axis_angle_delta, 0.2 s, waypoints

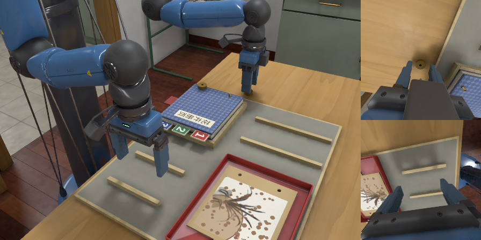R 399 -241 92, 1 0 -100, -100 -2 -1, 93. L 437 239 37, 0 0 -100, 7 -100 0, 44. Base. Camera 747 -600 558, -45 66 -60, 84 54 -4

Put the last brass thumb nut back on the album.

right position: 0.0 0.0 0.0; rotation: -0.43 0.90 -0.10 0.1
left position: 0.0 0.0 -1.4; rotation: -0.06 -0.47 -0.88 0.1
base: 0.0 0.0 0.0
